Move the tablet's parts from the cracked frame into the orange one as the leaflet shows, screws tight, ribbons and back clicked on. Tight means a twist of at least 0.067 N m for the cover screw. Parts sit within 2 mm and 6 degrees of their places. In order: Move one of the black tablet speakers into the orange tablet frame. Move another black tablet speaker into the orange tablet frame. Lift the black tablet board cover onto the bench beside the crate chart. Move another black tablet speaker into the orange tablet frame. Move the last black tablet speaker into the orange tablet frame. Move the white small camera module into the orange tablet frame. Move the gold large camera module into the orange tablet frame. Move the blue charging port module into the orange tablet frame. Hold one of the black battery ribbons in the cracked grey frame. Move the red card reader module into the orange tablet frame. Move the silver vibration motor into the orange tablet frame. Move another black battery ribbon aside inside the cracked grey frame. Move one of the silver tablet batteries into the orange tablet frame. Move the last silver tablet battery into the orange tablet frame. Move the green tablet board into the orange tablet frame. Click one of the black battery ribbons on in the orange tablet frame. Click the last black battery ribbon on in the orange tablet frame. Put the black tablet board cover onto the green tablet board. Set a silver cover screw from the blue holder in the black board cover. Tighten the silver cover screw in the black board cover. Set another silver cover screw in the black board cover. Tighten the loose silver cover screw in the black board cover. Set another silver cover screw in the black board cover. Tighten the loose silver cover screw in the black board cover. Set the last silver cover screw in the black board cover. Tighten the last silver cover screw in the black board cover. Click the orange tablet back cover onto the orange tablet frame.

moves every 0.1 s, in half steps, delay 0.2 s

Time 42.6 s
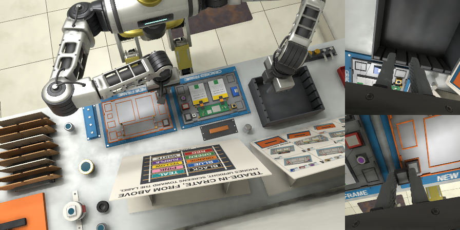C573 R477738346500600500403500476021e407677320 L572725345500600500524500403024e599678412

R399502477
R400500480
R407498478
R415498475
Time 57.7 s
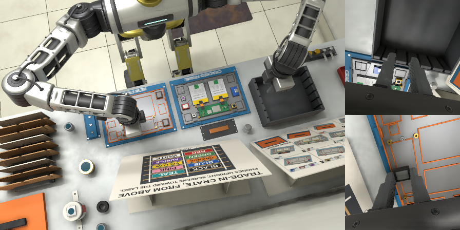C573 R463737314500600500476500597025e394677323 L572724345500600500524500403024e599677412

R603502528
R600502527
R592500523
R581500519
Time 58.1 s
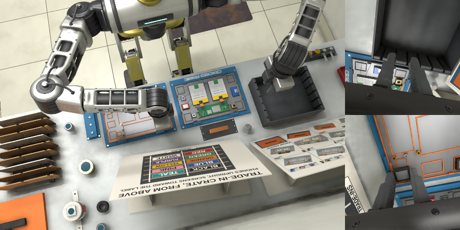C573 R485737320500600500476500597025e416675319 L572725345500600500524500403024e599677412

R570500516
R555504514
R543508510
R532516507
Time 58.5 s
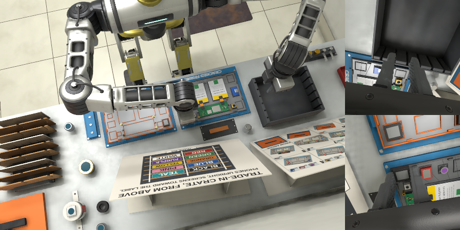C573 R502737324500600500476500597025e431676320 L572725345500600500524500403024e599677412

R524520506
R514518504
R508514501
hold
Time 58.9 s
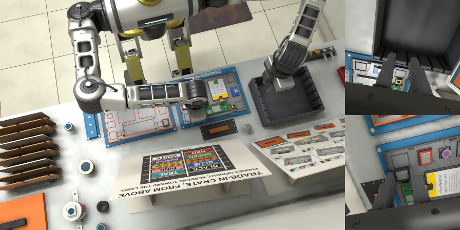C573 R508741325500600500476500597025e437678321 L572725345500600500524500403024e599677412

hold
hold
R500496500
R497490501
R490482498
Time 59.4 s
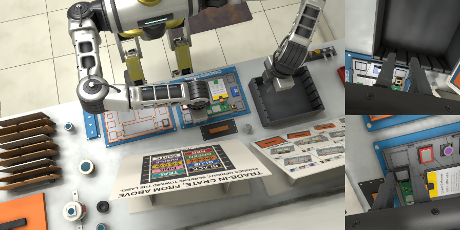C573 R509741325501600500476500597025e437678321 L572725345500600500524500403024e599677412

R478476495
R458480490
R440490487e443486495
R427496483
